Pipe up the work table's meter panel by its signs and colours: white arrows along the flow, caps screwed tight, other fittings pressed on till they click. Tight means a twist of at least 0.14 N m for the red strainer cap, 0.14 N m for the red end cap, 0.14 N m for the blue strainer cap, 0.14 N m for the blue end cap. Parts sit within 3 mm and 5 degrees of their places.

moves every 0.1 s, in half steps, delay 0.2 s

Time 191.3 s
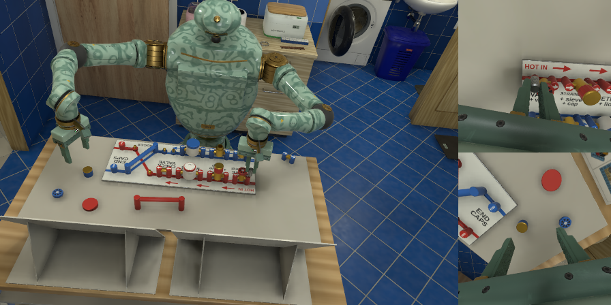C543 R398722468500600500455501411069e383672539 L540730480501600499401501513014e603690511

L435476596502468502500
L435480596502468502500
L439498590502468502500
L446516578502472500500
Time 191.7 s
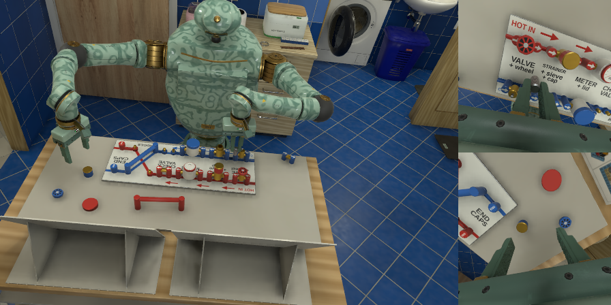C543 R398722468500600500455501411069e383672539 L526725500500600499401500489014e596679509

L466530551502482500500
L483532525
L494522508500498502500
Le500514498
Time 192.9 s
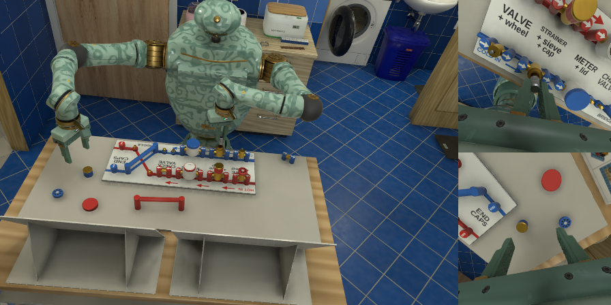C543 R398722468500600500455501411069e383672539 L517733515500600500404500472014e589681506

L500510502
L500512502
L500512500
L500510500
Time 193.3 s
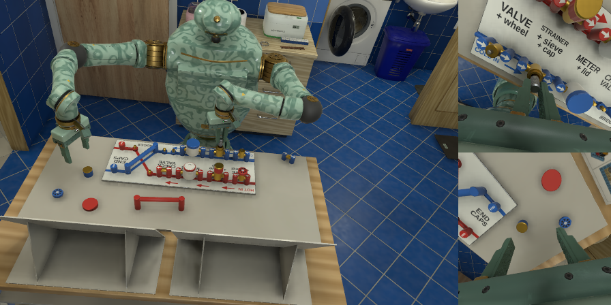C543 R398722468500600500455501411069e383672539 L517735515500600500404500472014e589683506

L500510502
L500510502
L500510500
L500510500
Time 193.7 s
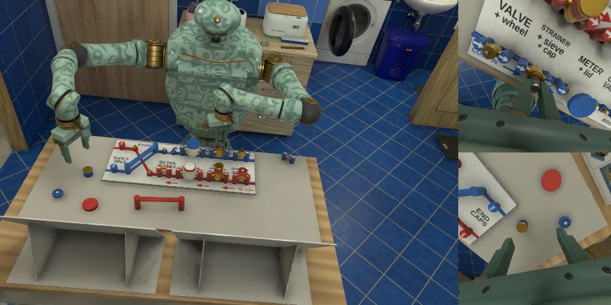C543 R398722468500600500455501411069e383672539 L516738515500600500404500472014e588685505

L500510502
L500506502
L500504500
hold
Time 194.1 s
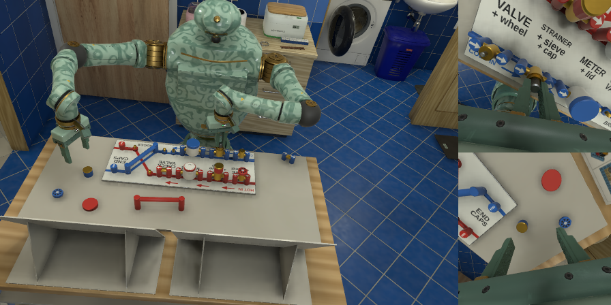C543 R398722468500600500455501411069e383672539 L516740515500600500404500472014e588687505

hold
L502502502500498500514
hold
L500500500500500500500
L500494500
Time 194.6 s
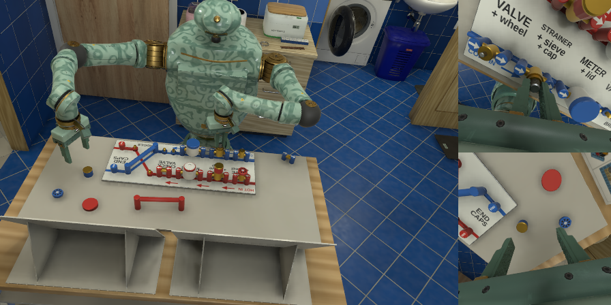C543 R398722468500600500455501411069e383672539 L517740515500600500404500471028e589687505

L500480502
L506468502500498500506
L536466497500490500500
L572472492500480500500
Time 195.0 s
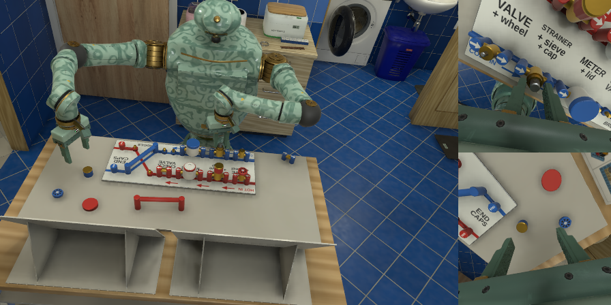C543 R398722468500600500455501411069e383672539 L517738515500600500404500471034e589684506

L598488491500472500500
L610506494500468500500e610510561
L614518500500466500500e606522573
L614522504500466498500e603522583
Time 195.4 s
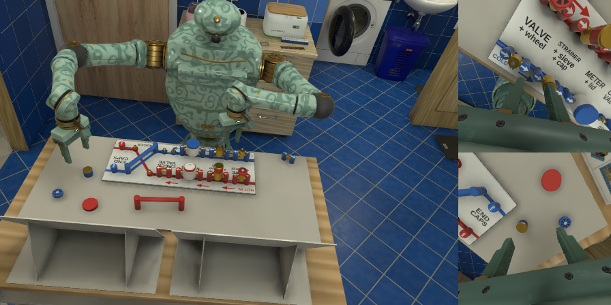C543 R398722468500600500455501411069e383672539 L533734513500600500410500456034e609682515

L614520508500466498500
L613520514500466498500
L613522518502466498500
L611522522502466498500
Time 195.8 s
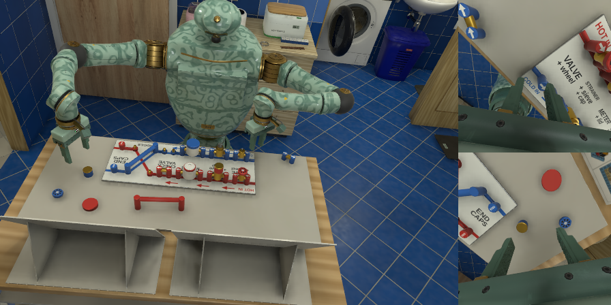C543 R398722468500600500455501411069e383672539 L557738514499600500425499434034e630687536

L605524527500468498500
L595526527500472498500
L569526520500480498500
L540524513500488498500
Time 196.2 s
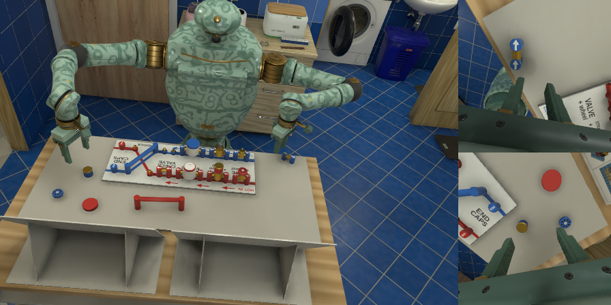C543 R398722469500600500455501411069e383672539 L580743518500600500443500418034e642689561

L518514505
hold
L500500502
hold
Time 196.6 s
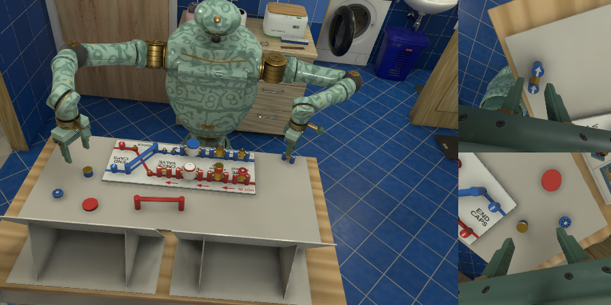C543 R398722469500600500455501411069e383672539 L588747520500600500449500414034e643689568

L500502500
L498508500
L498516500
L498528498500498500500
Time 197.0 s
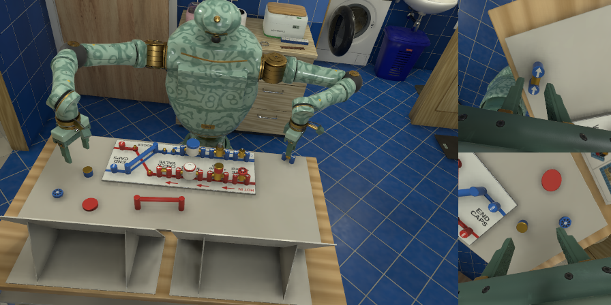C543 R398722469500600500455501411069e383672539 L588748520500600500449500414034e643689567

L500536500
L500532500
L500522500
L500514502
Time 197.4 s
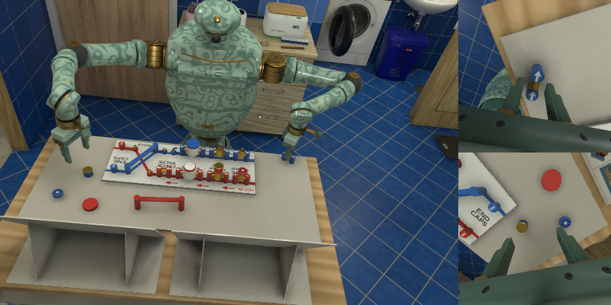C543 R398722468500600500455501411069e383672539 L588754520500600500450500414034e643691566

L500506502
L500502500
hold
L500500500500500500466
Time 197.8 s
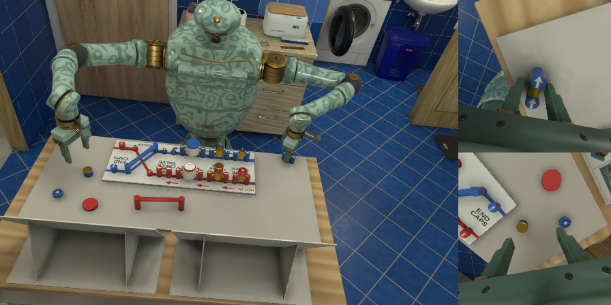C543 R398722469500600500455501411069e383672539 L588757520500600500450500413034e643691566

L500498502
hold
hold
hold
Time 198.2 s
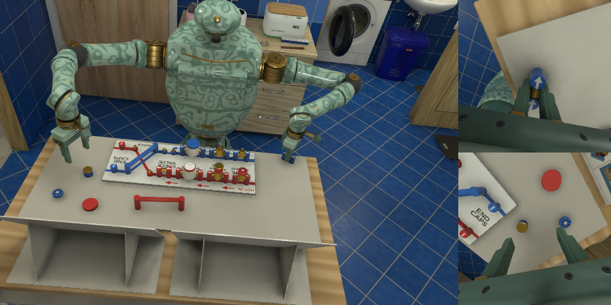C543 R398722469500600500455501411069e383672539 L587757520500600500450500413015e643691566

hold
L498480500500502500500
L494458498500504500500
L472434493500516500500
L446420486500534500500
L417434477500554500500
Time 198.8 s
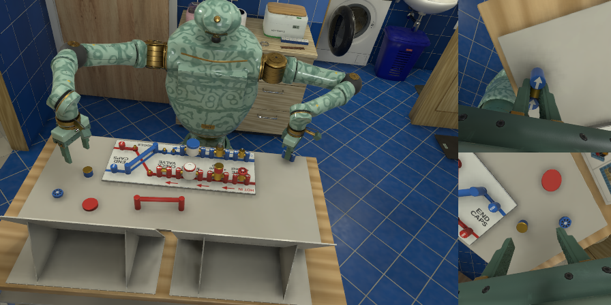C543 R398722469500600500455500411069e383672539 L586751520500600500448500415015e642690564

L393456473502568500500e448484370
L379472474502576500500
L377480476500578502500
L375484482500578502500
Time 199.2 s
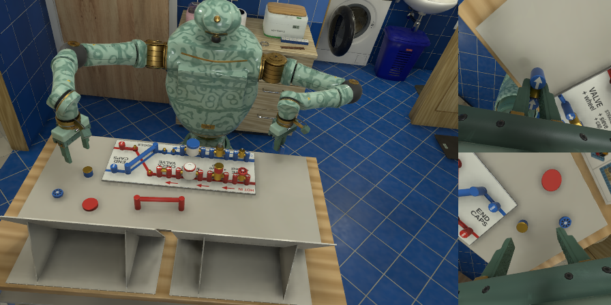C543 R398722468500600500455500411069e383671539 L567738515501600500417501444015e632687538

L375486484500578502500
L374486488500578502500
L374486492500578502500
L374484496500580502500
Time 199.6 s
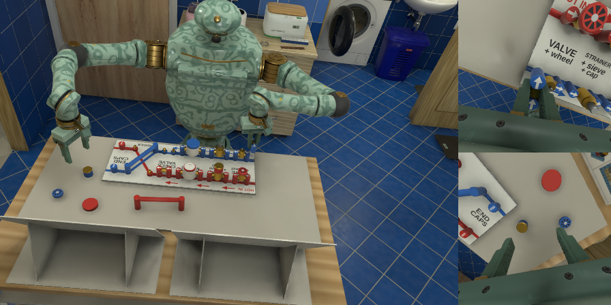C543 R398722468500600500455500411069e383671539 L541735511501600501400501500015e609686515

L374484498500580502500
L374484502500578502500
L374486506500578502500
L374486510500578502500e372526488
